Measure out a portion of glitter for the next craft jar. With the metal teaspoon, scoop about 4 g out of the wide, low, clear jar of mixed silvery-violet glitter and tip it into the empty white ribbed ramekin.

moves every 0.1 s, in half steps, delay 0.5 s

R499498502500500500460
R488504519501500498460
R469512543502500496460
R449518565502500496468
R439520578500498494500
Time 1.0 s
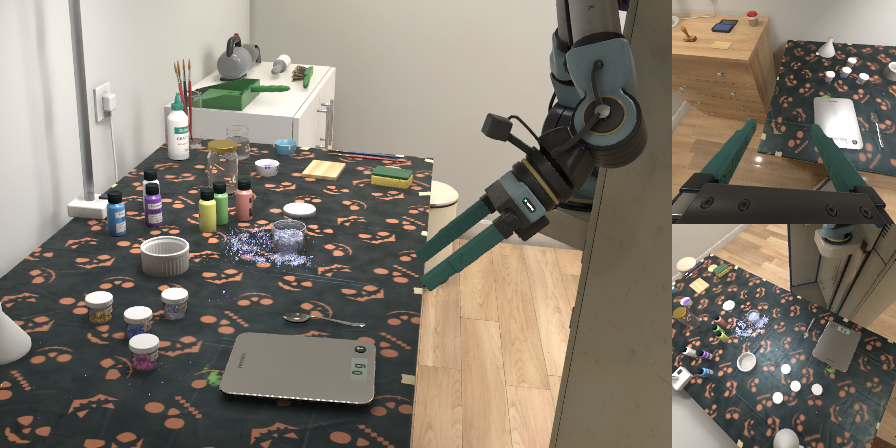C522 R530594454427568496503509600080e576488522

R436522584500498494500
R436522586502500494500
R435524583503500493500
R435524583501500492500
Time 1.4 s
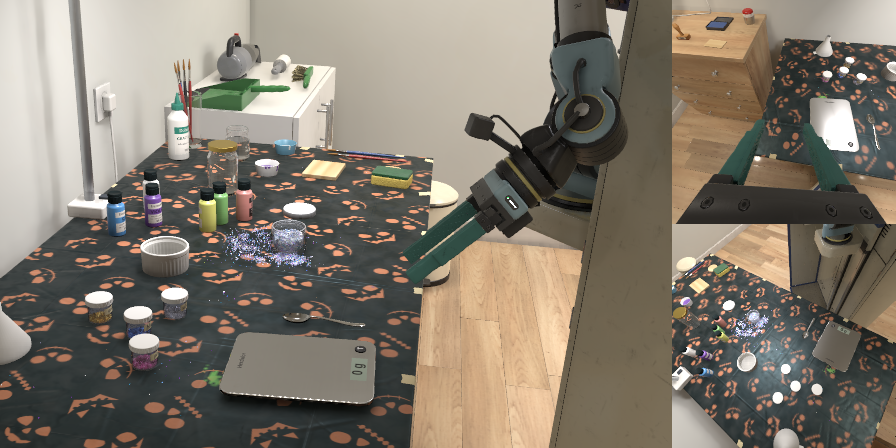C522 R522597464428570497503508600044e576487526

R436522584500500494500
R436522584502498494500
R436522586502498494500
R434522585502500494500
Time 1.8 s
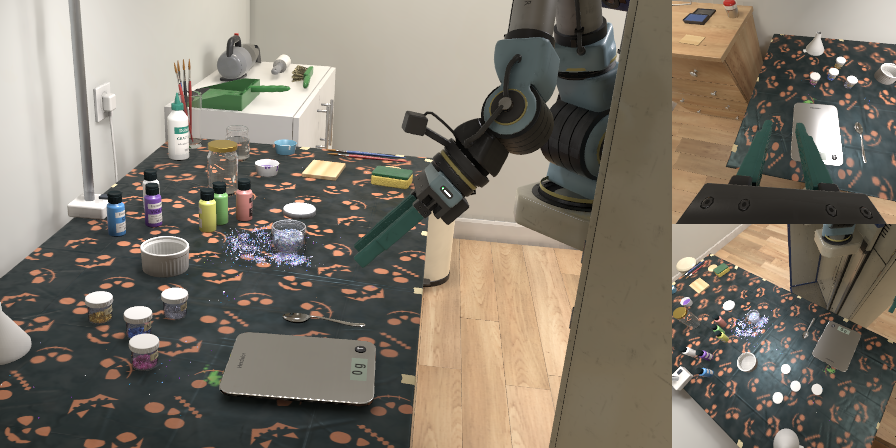C522 R510602480432573497503506600034e575485534

R436522586502500494500
R436524584502500494500
R438524585502500494500
R436522586502498494500
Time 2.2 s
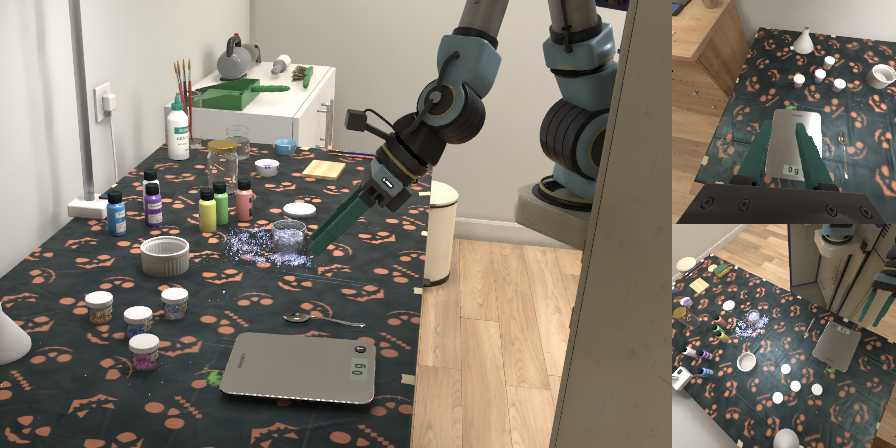C522 R496607499436577497502505600034e571485541

R437522586500498494500
R438522585500500494500e458520537
R438520585502500494500e458522532
R437522586502500494500
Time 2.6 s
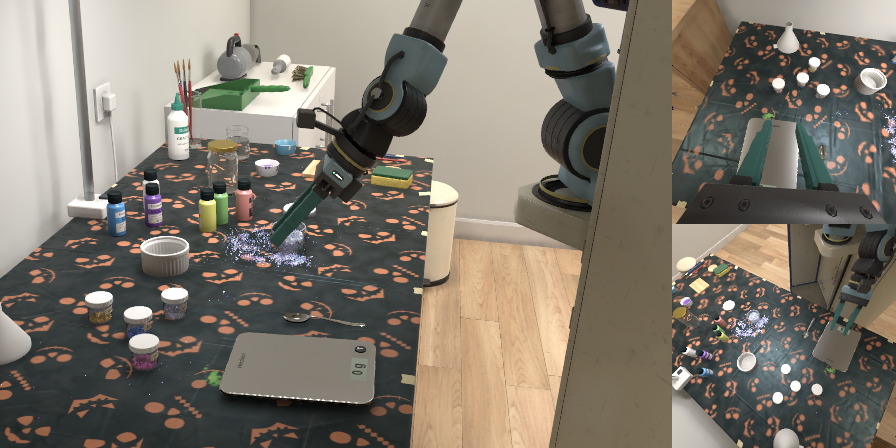C522 R481613517439580499502504600034e563487547

R439522587502500494500
R440522585502500494500
R439522583502498496500
R439526583502498496500
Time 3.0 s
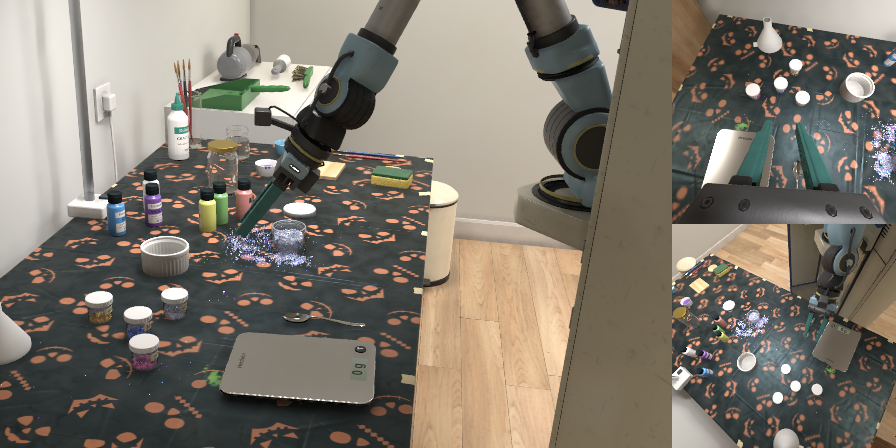C522 R468618536444583499501502600034e554492554

R439534583502500496500
R439544572502500496500
R440556566
R442568556
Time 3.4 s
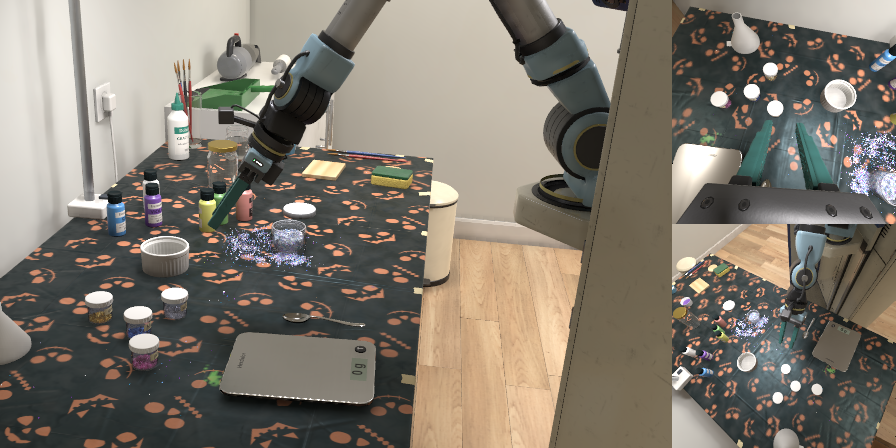C522 R454623555447585499501501600034e544498555

R455560544
R469544526500500500500
R483522515
R493510506
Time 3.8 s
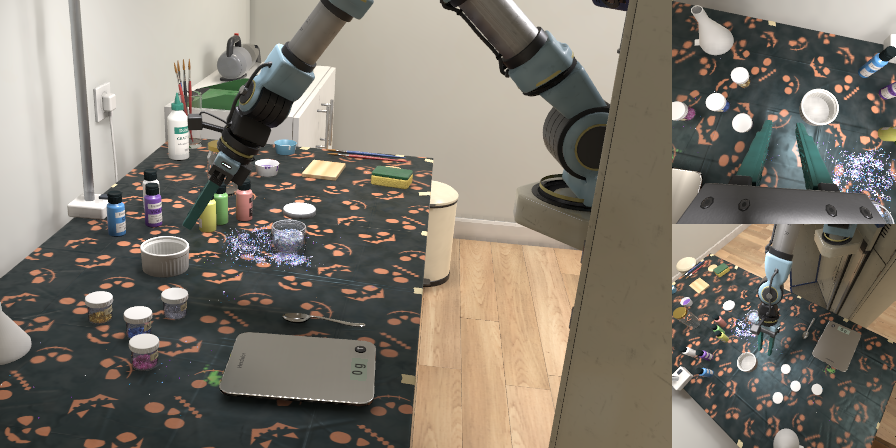C522 R441634571450587500500500600034e531510556

R498502504
hold
hold
hold
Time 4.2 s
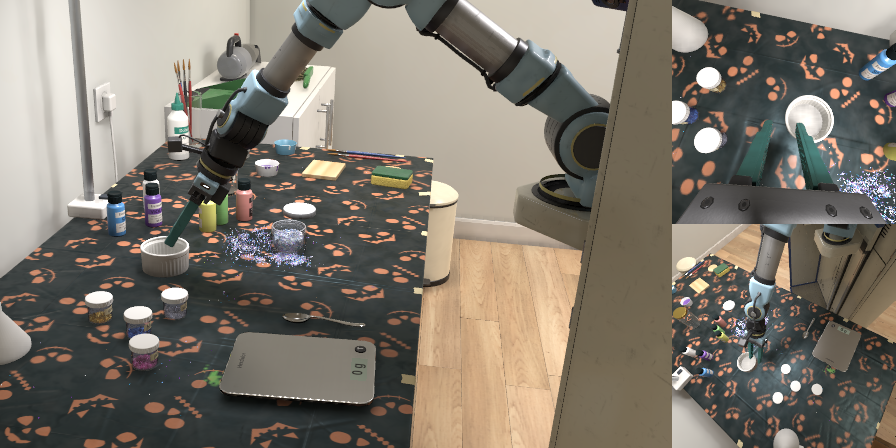C522 R433644578450587500500500600034e523521561

hold
hold
R501496498
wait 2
R500502500
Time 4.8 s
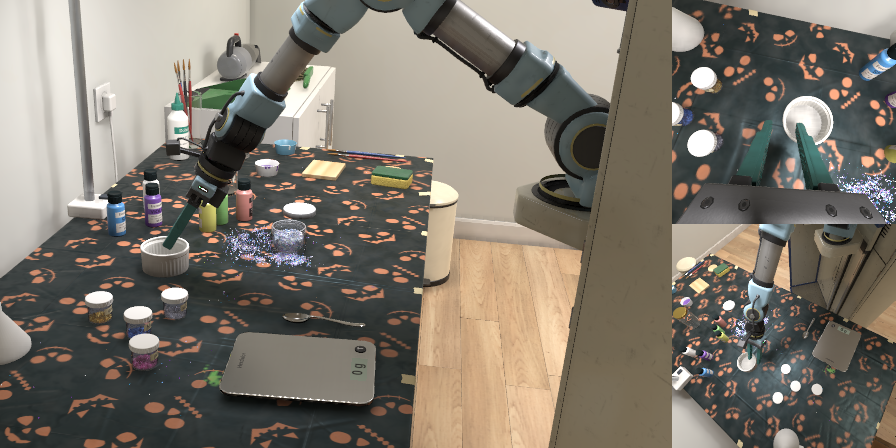C522 R433645578450587500501500600034e522521562

R491520501
R480538500
R477544499
R478542500
R480534500
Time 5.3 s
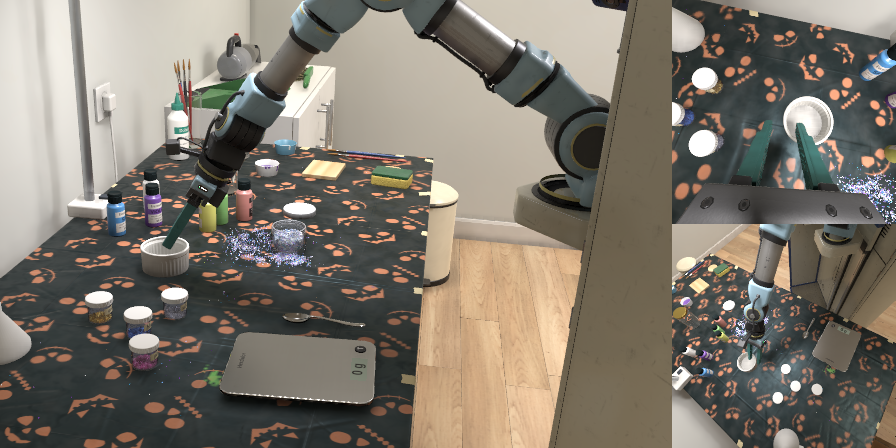C522 R433645578450587500501500600034e522521562

R485526500
R492512499
hold
R500498500
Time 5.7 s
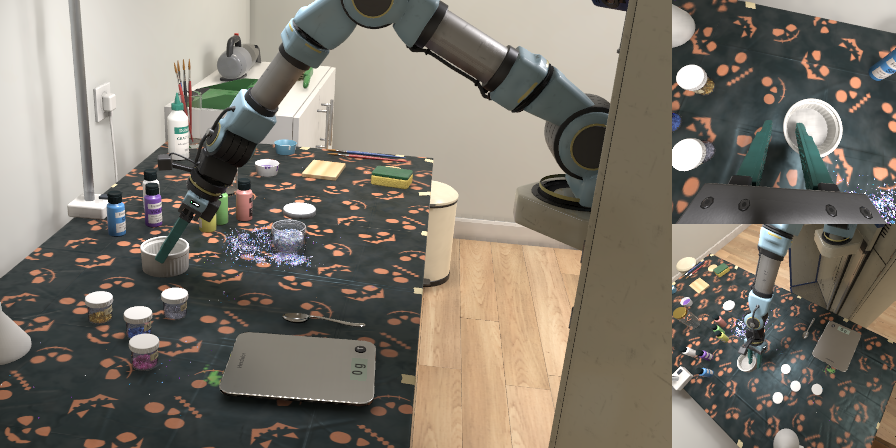C522 R428654578450587500500500600034e517530563

R500498500500500500466
hold
hold
hold
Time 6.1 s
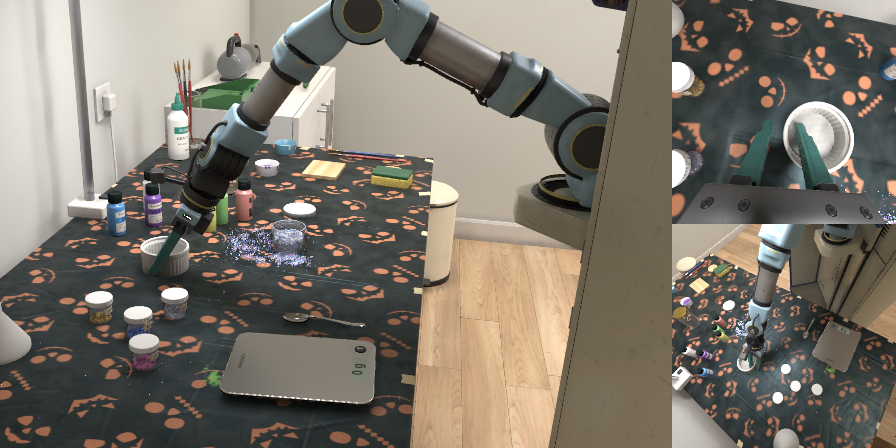C522 R426658578450587500501500600034e515534563

hold
hold
hold
hold
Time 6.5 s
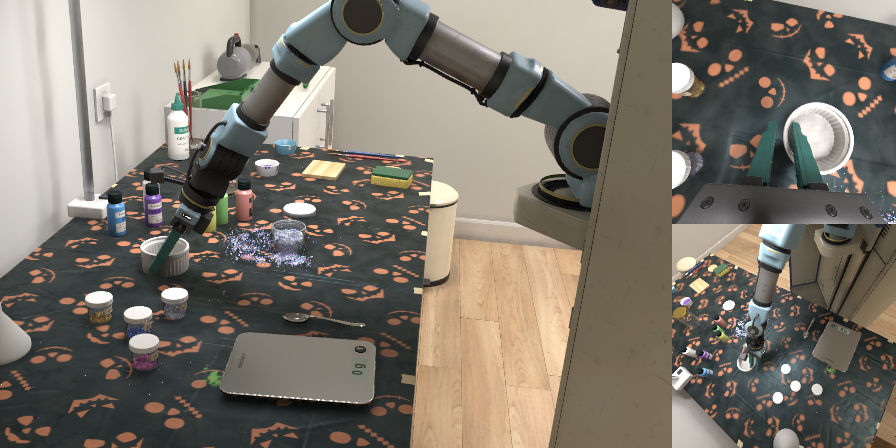C522 R426658578450587500501500600012e515534563

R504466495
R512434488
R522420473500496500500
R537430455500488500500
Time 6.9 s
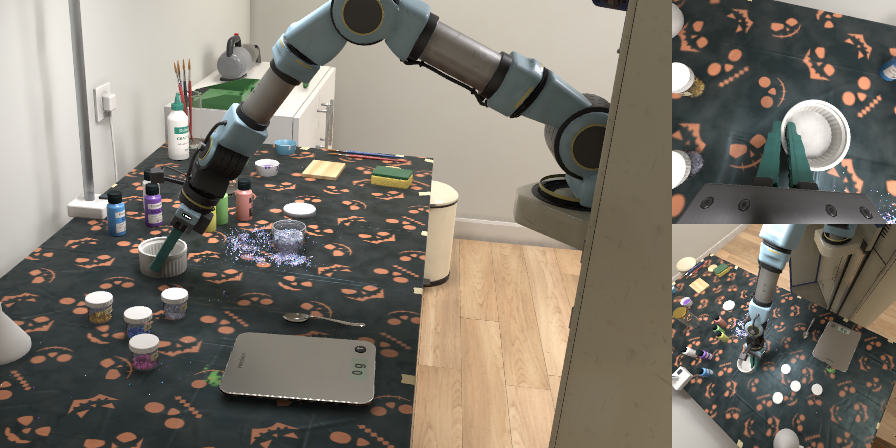C522 R426658578450587500501500600008e515534562

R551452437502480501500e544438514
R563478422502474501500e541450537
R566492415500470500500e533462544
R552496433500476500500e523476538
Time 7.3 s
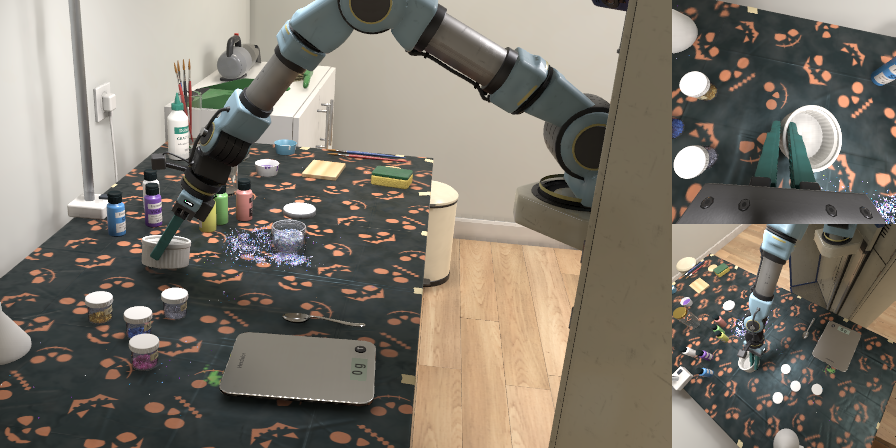C522 R428647575450587499499501600014e519525557

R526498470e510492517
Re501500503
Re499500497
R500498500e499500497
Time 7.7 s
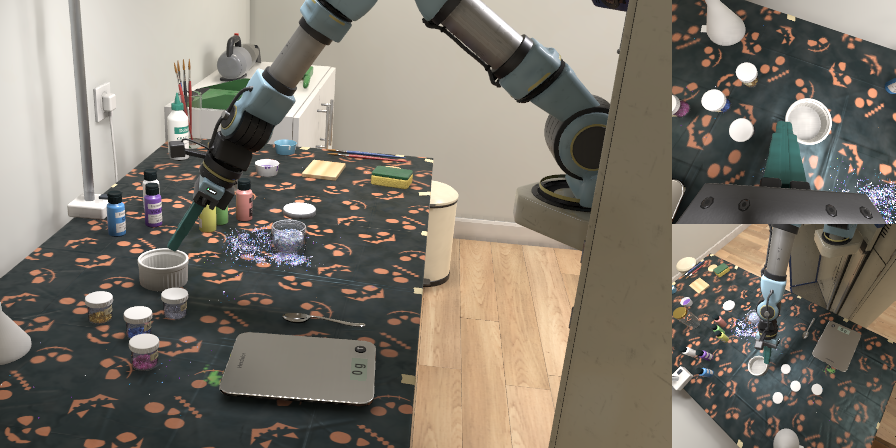C522 R441641559451586491481500598000e528514563

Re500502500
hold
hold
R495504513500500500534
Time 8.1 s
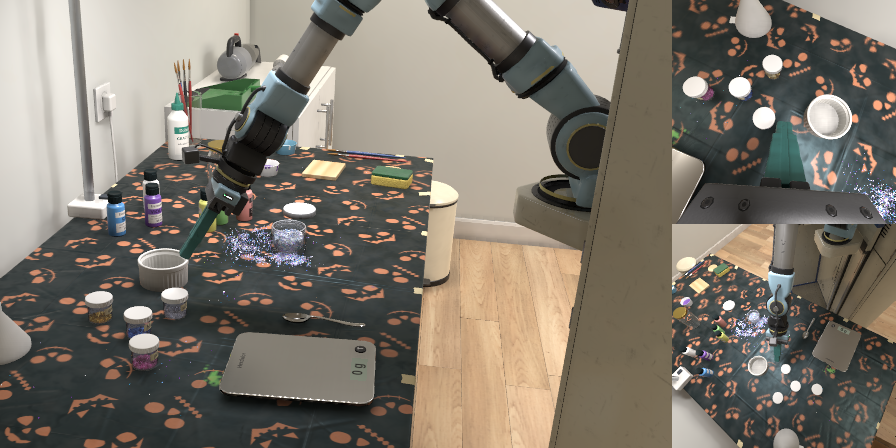C522 R444640555451586488476500597000e529513566

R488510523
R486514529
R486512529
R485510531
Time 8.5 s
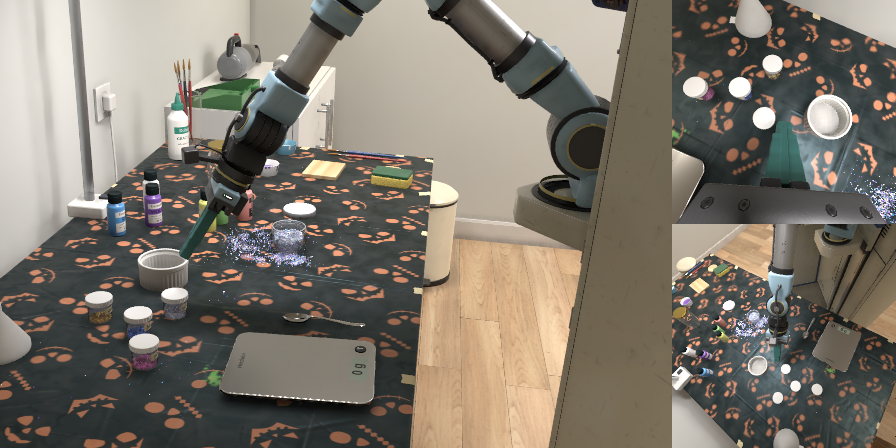C522 R444640555451586488476500597000e530513566

R486514527
R483520521
R479528513
R475540502
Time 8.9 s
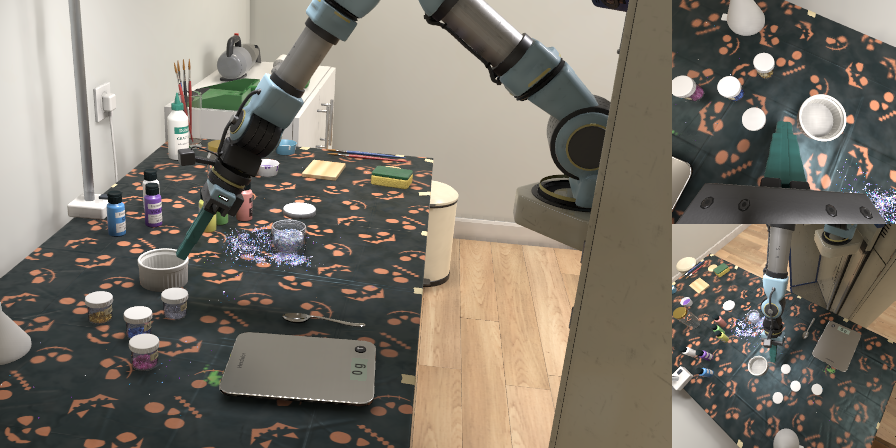C522 R441643560451587488476500597000e527516568

R474546495
R474544494500500500500
R481532494
R490516498
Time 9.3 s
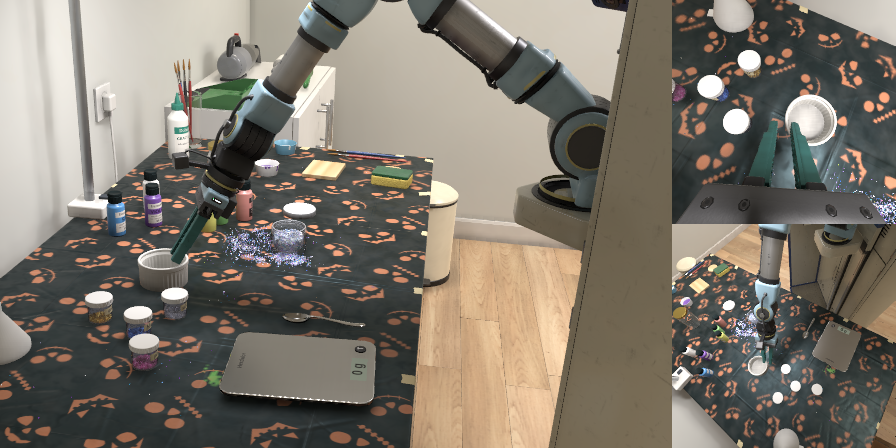C522 R437648565451587488476500597027e524521570

hold
hold
R502498501500500500466
hold
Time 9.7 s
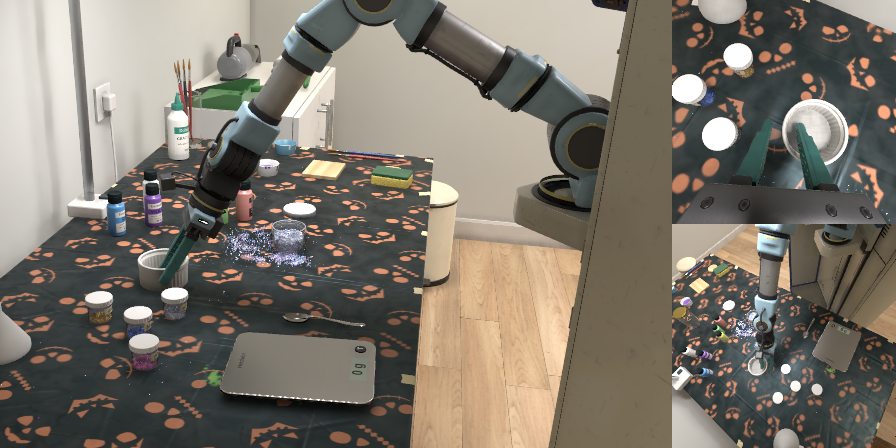C522 R432658564452587488476500597034e518530569

hold
hold
hold
R501498498
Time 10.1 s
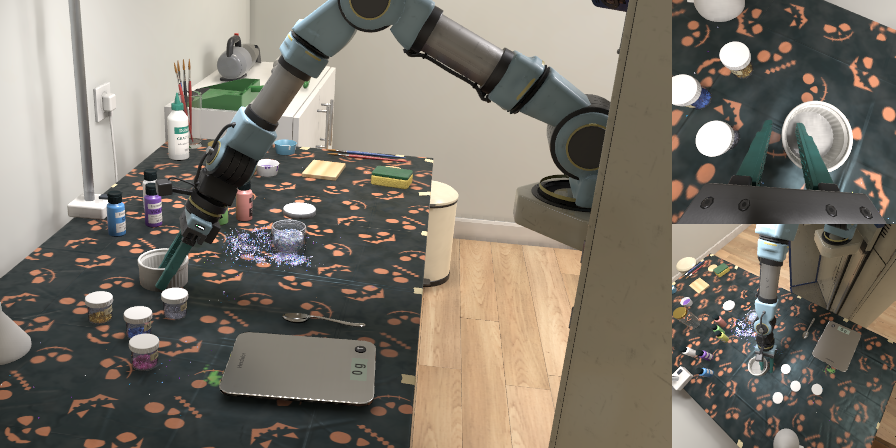C522 R431658564452587488476500597032e517531570

hold
hold
hold
R504466495
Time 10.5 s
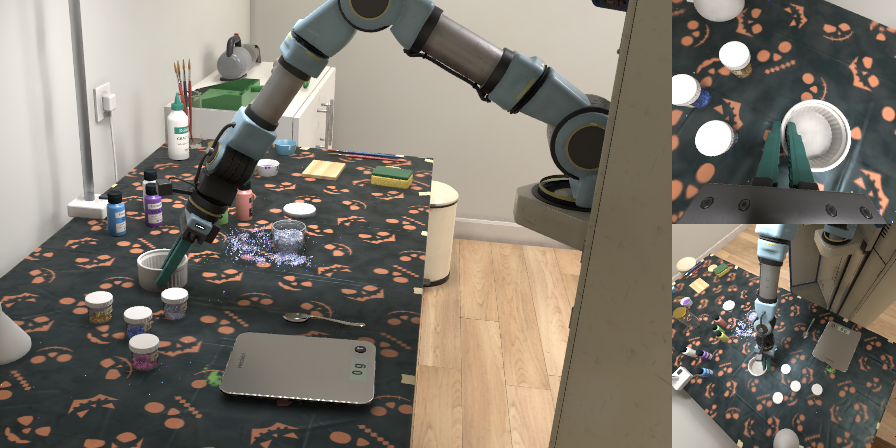C522 R431658564452587488476500597009e517531569

R512434488
R522420474500498500500
R535428458500494500500
R550450439500492500500
R562474424500490500500
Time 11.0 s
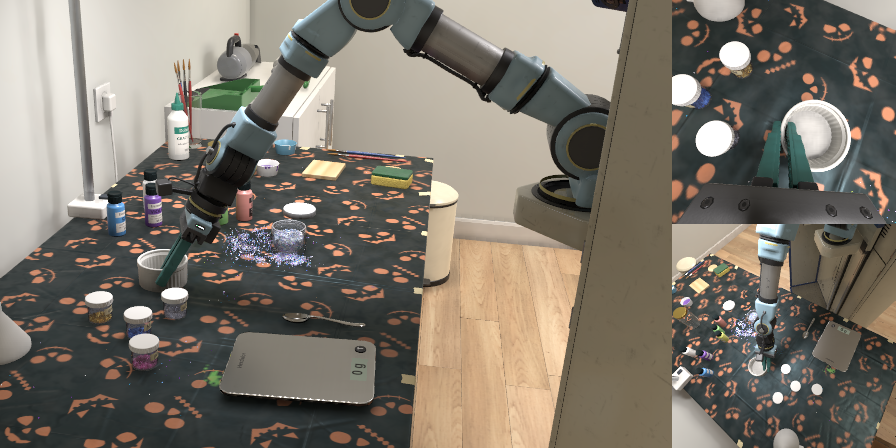C522 R431658564452587489476500597008e518529568

R568490416500488500500
R569494418500488500500
R567496418500486500500
R567496418500486500500e511494526
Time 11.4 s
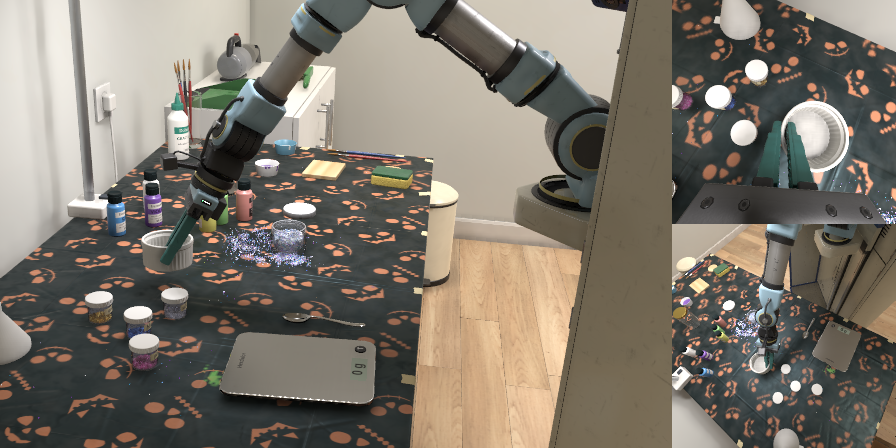C522 R437642557452587487474500596008e526516561

R568498416500488500500e507496509
R569498414500488500500e503500503
R570500417500486500500e498502499
R568502416500486500500e494502489
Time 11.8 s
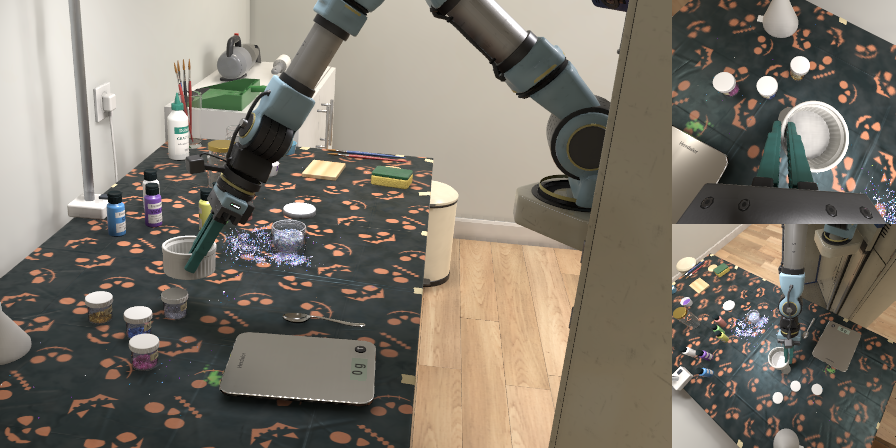C522 R451640539453587483466500594008e531511569

R568502416500488500500e491504481
R567504418500488500500e489506476
R566510421500488500500e484514471
R559518427501490498500e478524471
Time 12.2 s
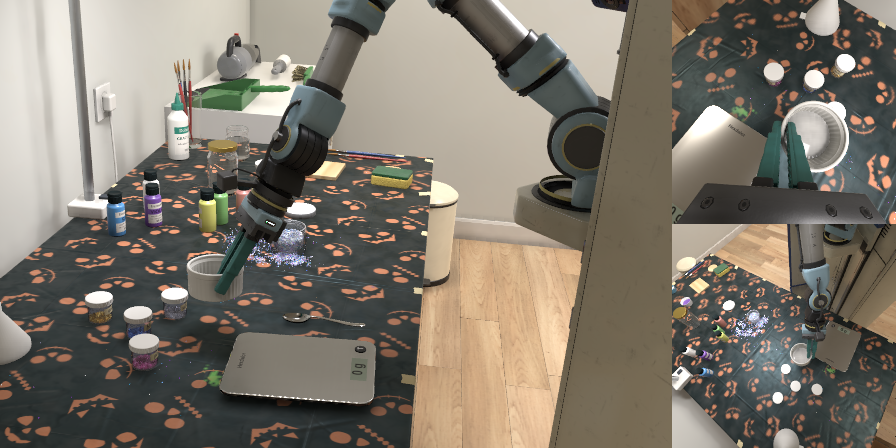C522 R466640520455587478457500590008e532511570

R543526449500494500500e471532481
R525532472
R512522488498498499500
hold
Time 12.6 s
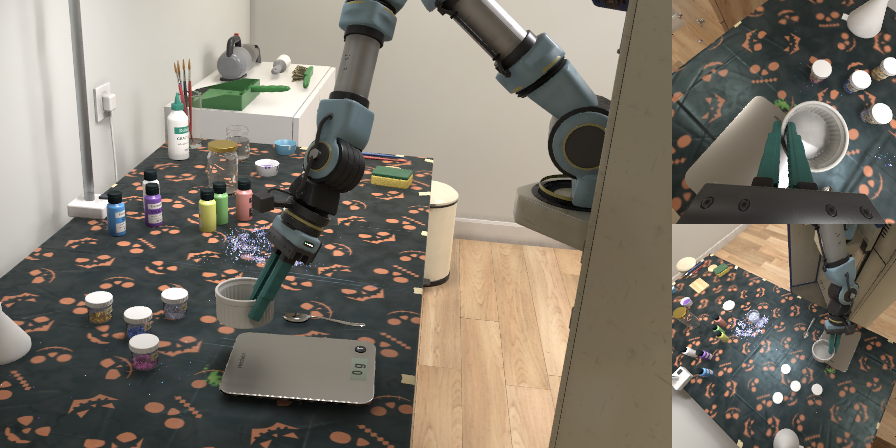C522 R481641502457586474448500586008e529513565

hold
hold
hold
R499498502502500501500
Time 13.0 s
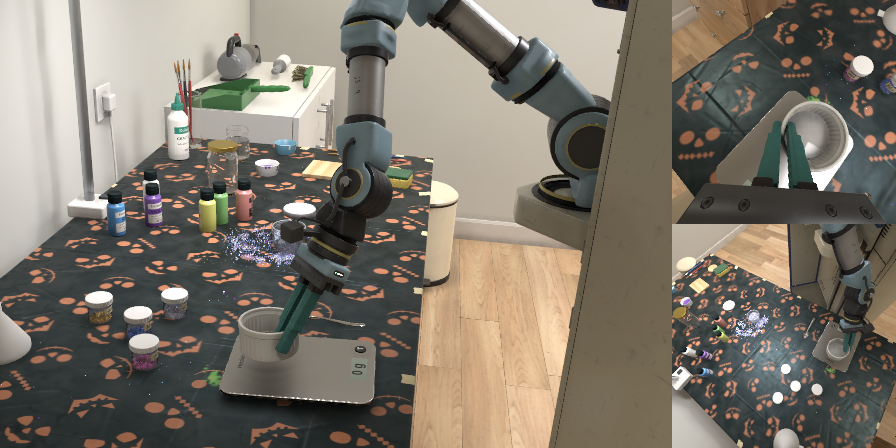C522 R489647492458587472445500584008e524520563

hold
R501498503
R501498503
hold
hold
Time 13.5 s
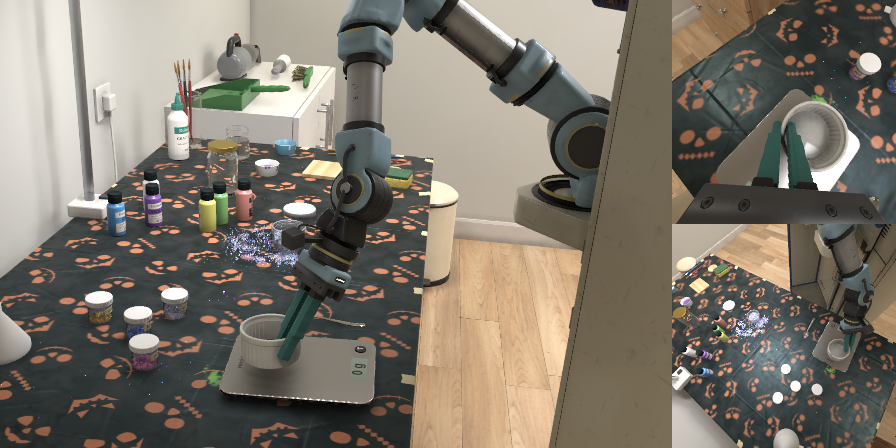C522 R489648492459587472445501583008e524520563

R500512500
R500524500
R502524501
R502516501500500500522
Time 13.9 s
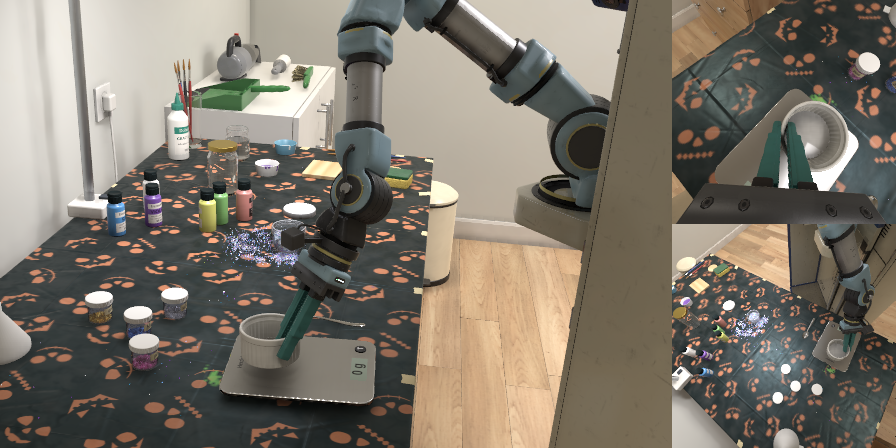C522 R489648492459587472445500583008e524520563

hold
hold
R500498500
hold
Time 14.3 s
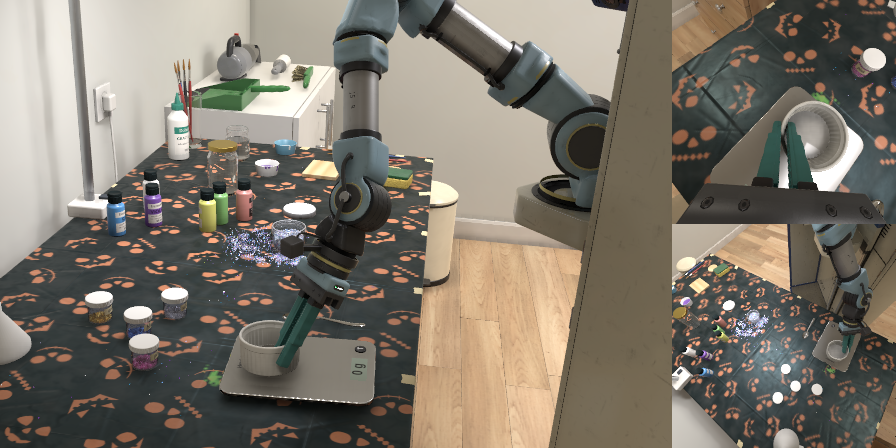C522 R489652492459587472445500583008e521524563

hold
hold
hold
hold
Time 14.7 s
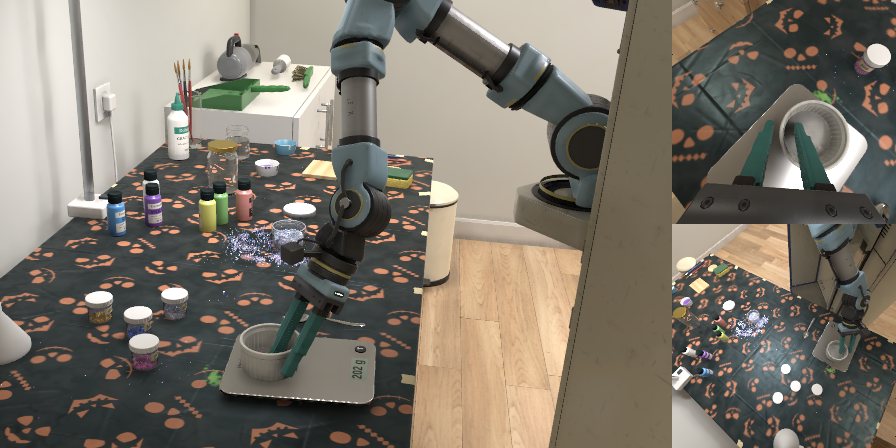C522 R489653492459587472445500583030e520525563

hold
hold
R511470505
R522444516500502500500
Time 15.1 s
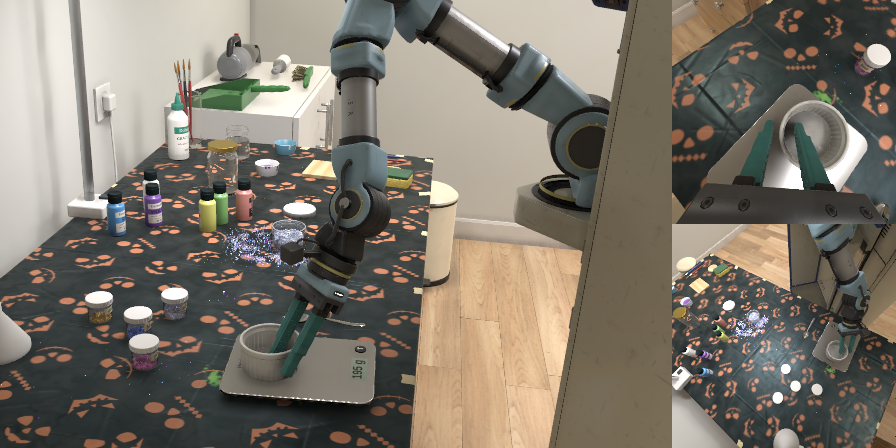C522 R489653492459587472445500583030e520525563

R531436535501508498500
R535444552502514494500
R538464570504522491500
R538486585505528489500
R537498592505532487500
R537502592505532487500
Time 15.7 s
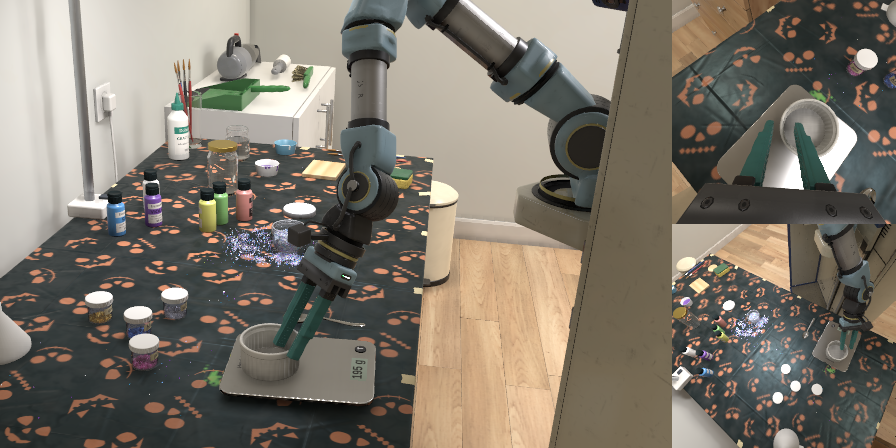C522 R492644496458587474447500585030e528515564

R538506590505532487500e531480524
R538506590504532486500e528482525
R537506587504530486500e528482521
R534508579503528488500
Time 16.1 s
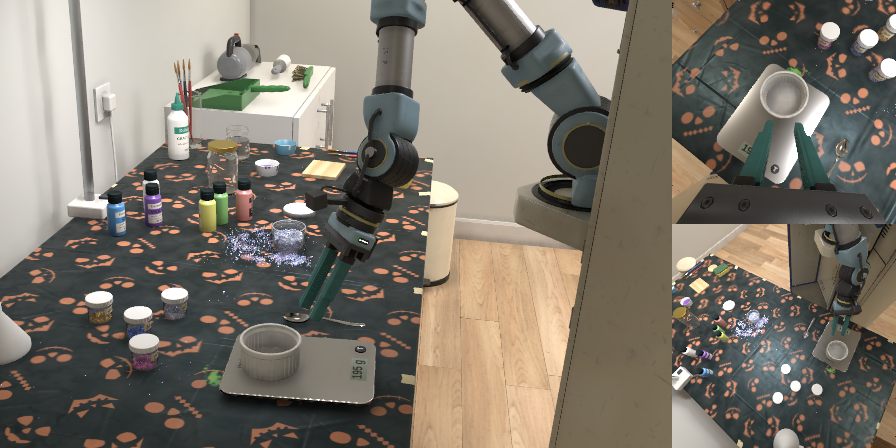C522 R500639513461591484465501594030e539504568

R525506558501520492500
R516502535500512494500
R507500518502506496500
R503500508
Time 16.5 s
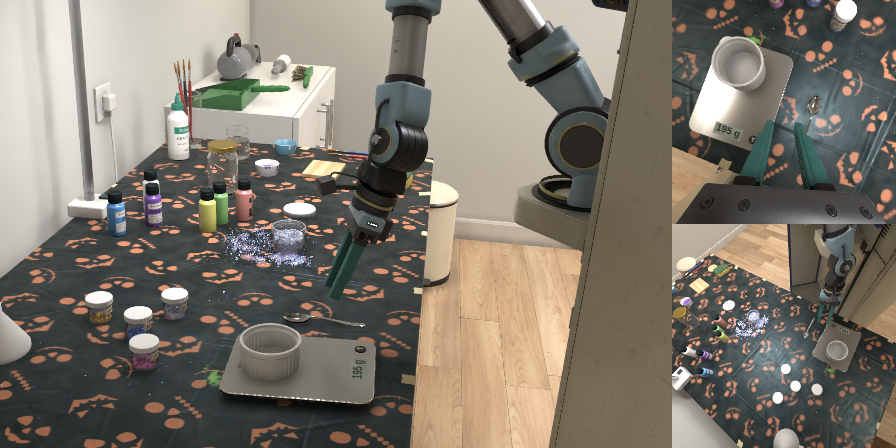C522 R509640533468595495488501599030e545500574

R501500503
hold
hold
R500498500500502500500
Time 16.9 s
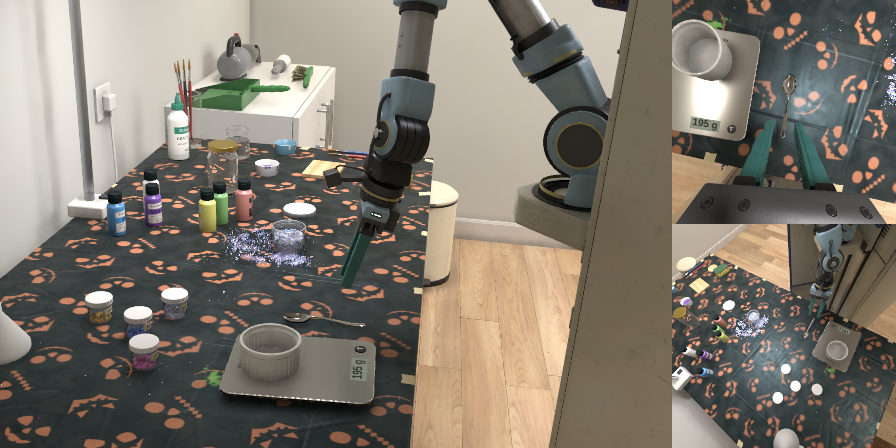C522 R512641542472596499499500600030e548498576

hold
R502498501500500500500
R500506500
R494534500500502500500
R488566497500504500500
R487578499500506500500
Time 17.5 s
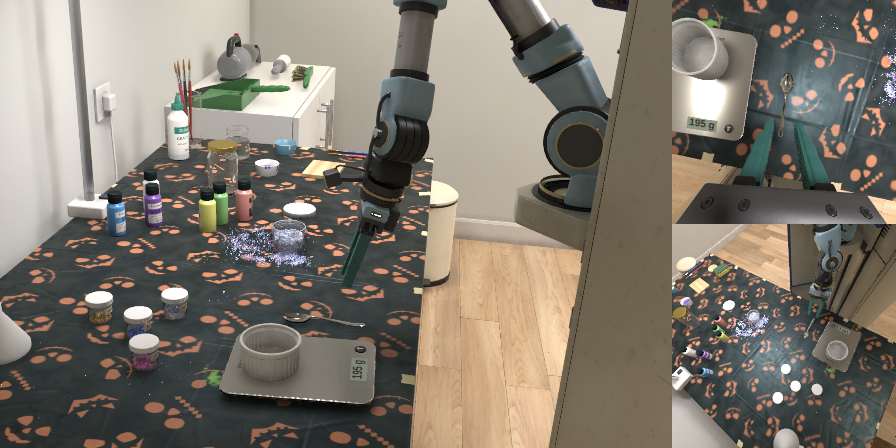C522 R513642542472596500500500600030e548498576

R492570499
R496554498
R500538500
R499518502
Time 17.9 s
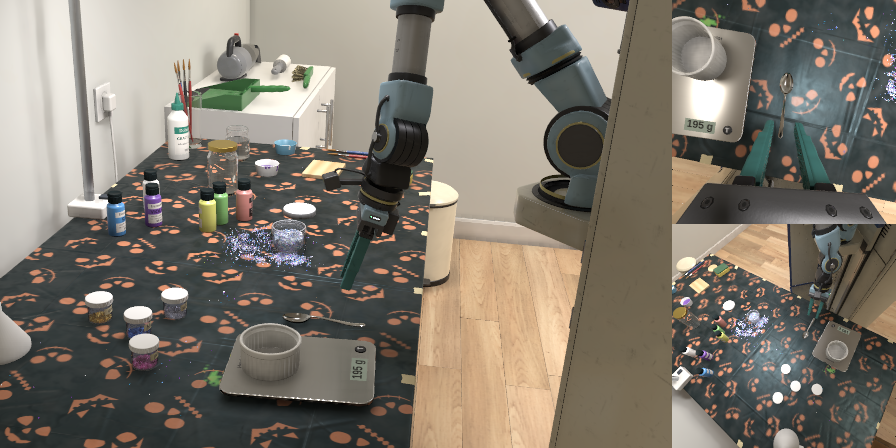C522 R512647542473596500500500600030e539507580

R500504500
hold
R500504500500500500470
hold
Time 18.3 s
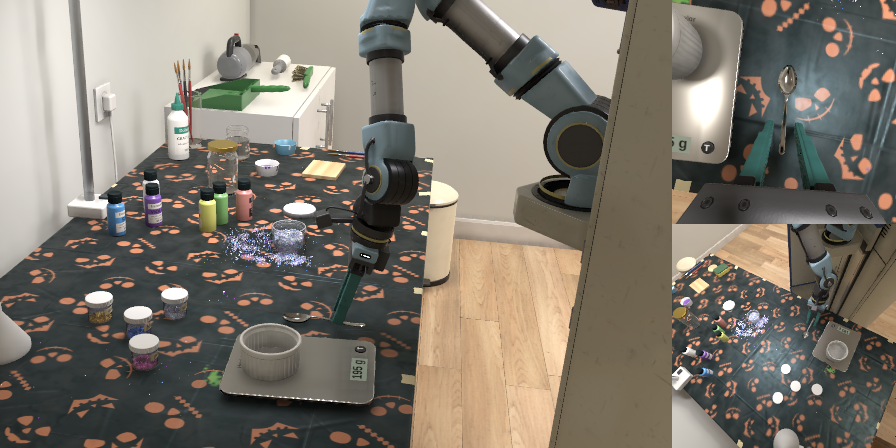C522 R510661542473596501503500600030e528521585

hold
hold
hold
hold
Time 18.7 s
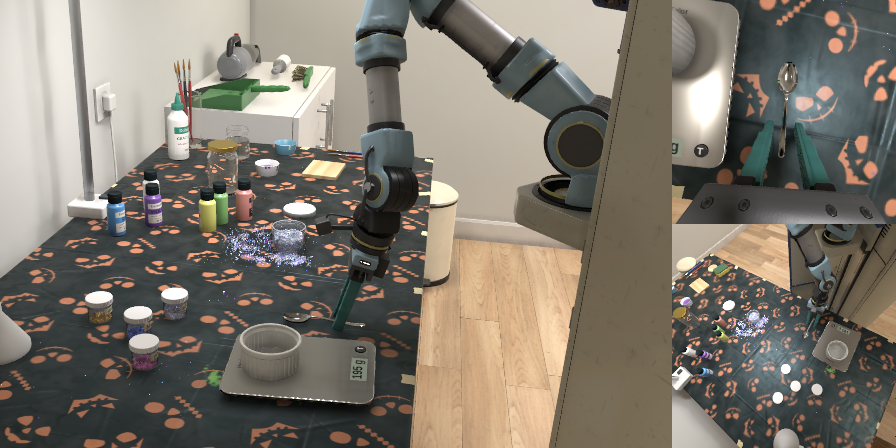C522 R510662542472596501503500600029e528521585

hold
hold
R497470507
R493434517500502500500
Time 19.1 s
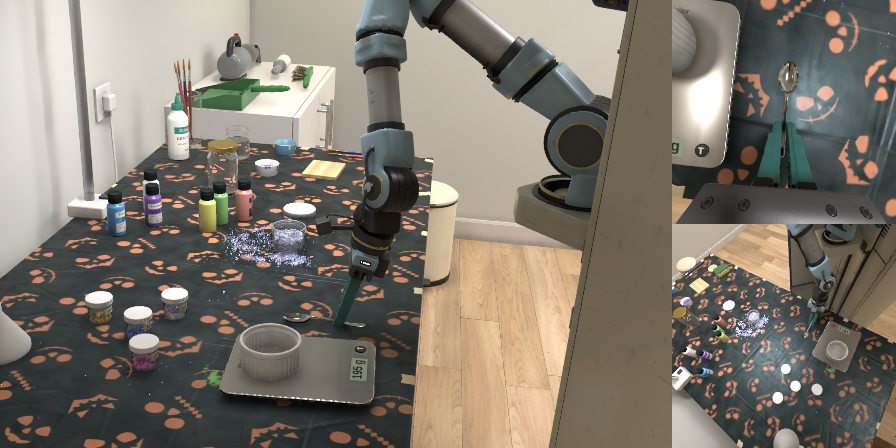C522 R510662542473596501503500600007e528521585

R490414528499510497500e583400472
R488418538498518495500e587406463
R485438546497528492500e569432466
R483462551497534492500e544464484
R483478551497536492500e525486508
R483482551498538490500
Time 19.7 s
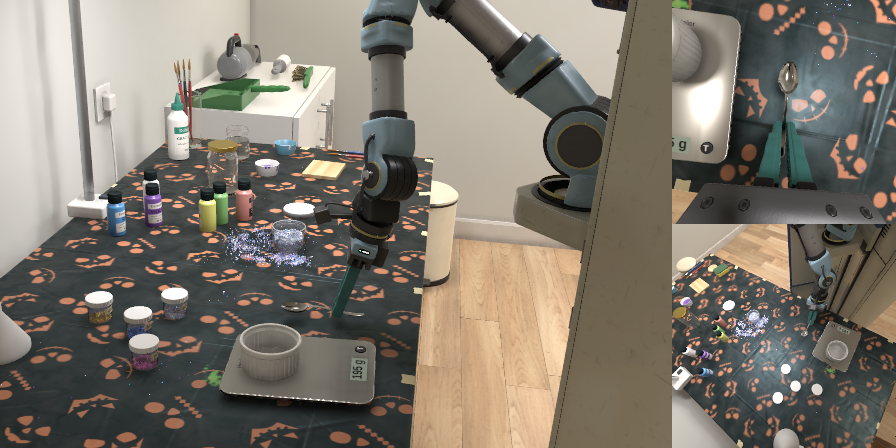C522 R509653544473596501504500600007e539508581

R483484551496538490500
R485486552495538491500
R484488554495538491500
R482488553495538491500
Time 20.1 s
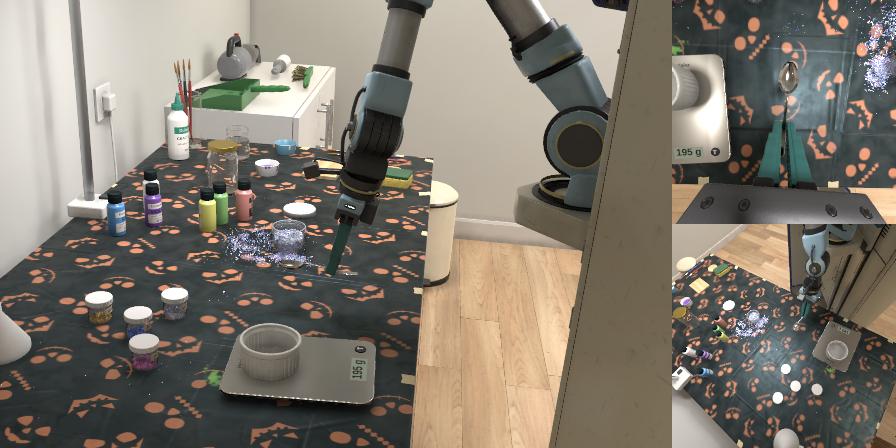C522 R505642555479598504526502597007e550498578

R482488553494538493500
R482488553494538493500
R482488553492538494500
R479490554492538494500
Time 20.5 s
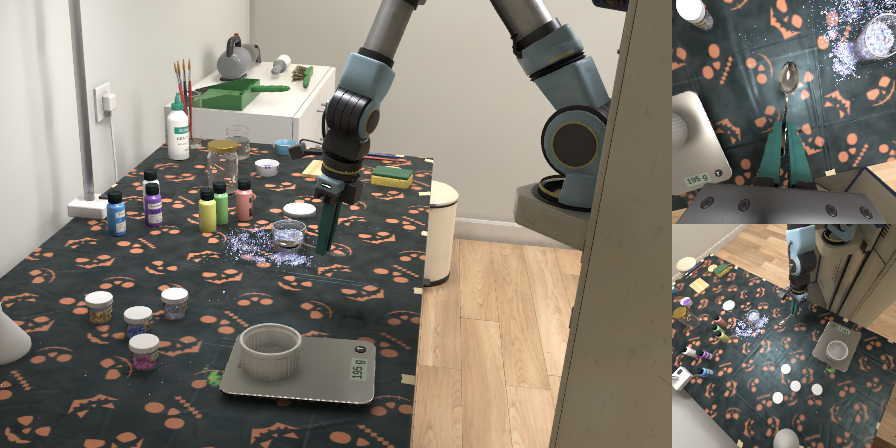C522 R502638566487599506552502585007e552499587

R478490556493538495500
R479490554493538495500
R479490554492536494500
R480490552491536496500
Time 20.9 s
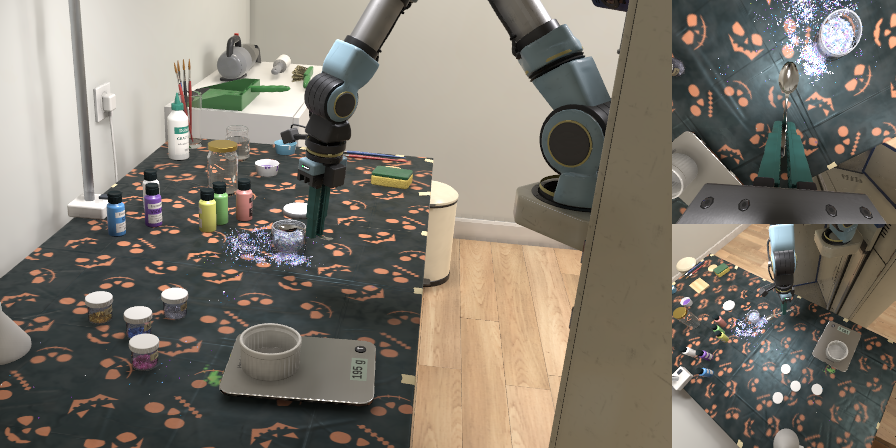C522 R497636578495600504575501566007e554502596

R484492543493530497500
R489494532496522498500
R492496518498512499500
R499496508
